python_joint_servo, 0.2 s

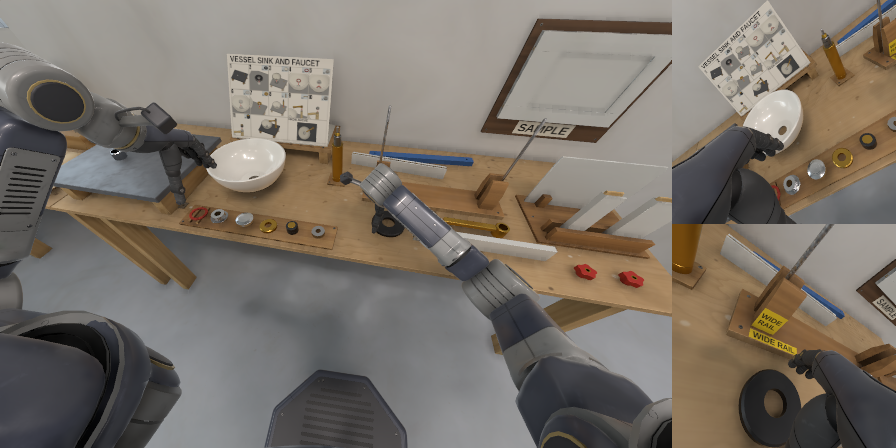R joints 10 59 -60 76 14 -97 68, 598 -78 817, -1 -4 -100, 91 -43 1, 96, tips 15 -22 118, 21 116 118, 4 116 120, -12 116 116, -28 113 96. L joints 74 84 -49 106 77 -98 24, 447 349 1034, 0 0 -100, -100 0 0, 96, tips 15 12 123, 21 -106 124, 4 -106 125, -13 -107 122, -28 -104 102. Torso joints 472. Base. Camera 111 11 1329, 65 8 -76, 13 -99 0
right.servo_j([0.169, 1.025, -1.054, 1.324, 0.238, -1.692, 1.195])
right.gripper.move(0.096)
right.move_thumb(0.015, -0.022, 0.118)
right.move_index(0.021, 0.116, 0.118)
right.move_middle(0.004, 0.116, 0.120)
right.move_ring(-0.012, 0.116, 0.116)
right.move_little(-0.028, 0.113, 0.096)
left.servo_j([1.294, 1.466, -0.858, 1.847, 1.349, -1.706, 0.413])
left.gripper.move(0.096)
left.move_thumb(0.015, 0.012, 0.123)
left.move_index(0.021, -0.106, 0.124)
left.move_middle(0.004, -0.106, 0.125)
left.move_ring(-0.013, -0.107, 0.122)
left.move_little(-0.028, -0.104, 0.102)
torso.move(0.472)
base.move(0.000, 0.000, 0.000)

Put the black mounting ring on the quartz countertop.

right.servo_j([0.125, 1.055, -1.048, 1.246, 0.221, -1.748, 1.324])
right.move_thumb(0.015, -0.022, 0.117)
right.move_index(0.021, 0.115, 0.119)
right.move_middle(0.004, 0.115, 0.120)
right.move_little(-0.028, 0.114, 0.096)
left.servo_j([1.294, 1.464, -0.859, 1.848, 1.348, -1.705, 0.413])
